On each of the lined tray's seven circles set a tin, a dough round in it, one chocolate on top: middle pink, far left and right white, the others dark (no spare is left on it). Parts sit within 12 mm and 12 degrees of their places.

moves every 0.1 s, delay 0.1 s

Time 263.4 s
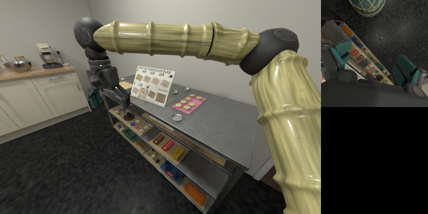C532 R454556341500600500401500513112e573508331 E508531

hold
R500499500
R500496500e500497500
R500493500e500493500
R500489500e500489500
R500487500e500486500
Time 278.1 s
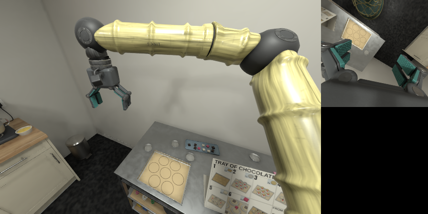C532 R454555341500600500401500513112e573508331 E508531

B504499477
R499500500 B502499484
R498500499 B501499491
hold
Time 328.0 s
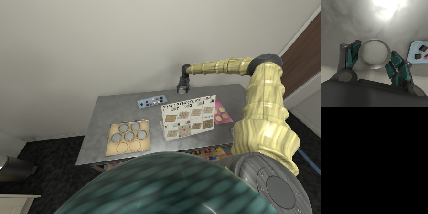C550 R553678448500600501400500501077e621565364 E480550

R448500462499498501500
R447501461499498501500
R447500462500498500500
R447499462500498500500
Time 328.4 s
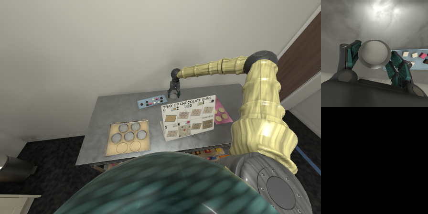C550 R530678431500600501400500499077e615564367 E480550

R447499461
R448499460499498501500
R449500461e472500512
R450500459499498500500
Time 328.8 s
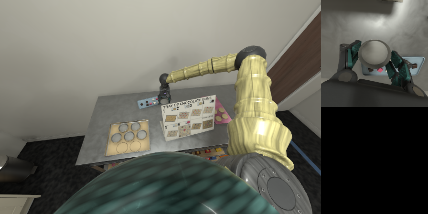C550 R508678415500600501400500496077e604561373 E480550

R453500457
R454499456500498500500
R456499454500498501500
R458500452499498501500e466501509
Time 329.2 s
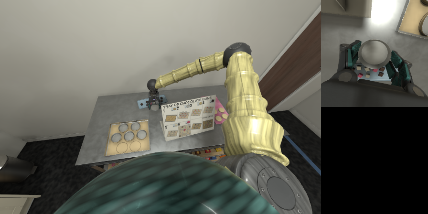C550 R487678397501600501400501494077e589559378 E480550

R460500451e465501508
R461500449500498500500e463502508
R461499448500498500500
R462499448
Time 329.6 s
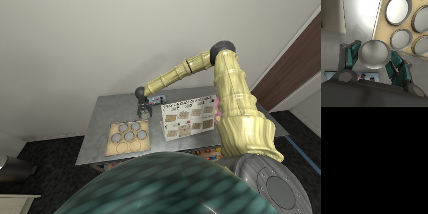C550 R469678375500600501400500491077e573560381 E480550

R463500447499499500500
R463500448499498500500
R463500448e451507500
R463502449500499501500e450508498
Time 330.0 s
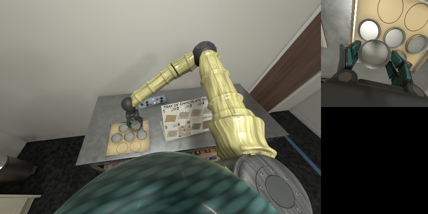C550 R453678352500600500401500489077e552560383 E480550

R464504449500498501500e448509496
R464508450e447514494
R467514454
R476517466
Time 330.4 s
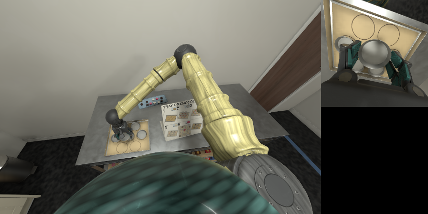C550 R437679331500600501401500487077e529564382 E480550

R486517480
R495512491
hold
hold
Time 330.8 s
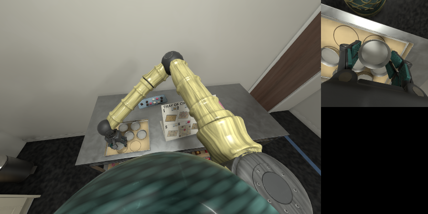C550 R430686320500600500401500487077e517570379 E480550

R500499500500499500500
hold
hold
R500510501
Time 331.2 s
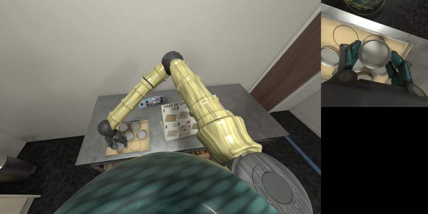C550 R430686320500600500401500486077e517570379 E480550

R500520501
R500526500
R500526500e497520499
R500521500500500500500
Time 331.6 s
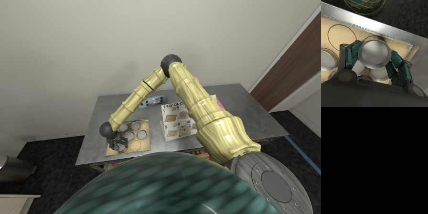C550 R430693320500600500401500486077e516574379 E480550

R501513500
R500506500
hold
hold
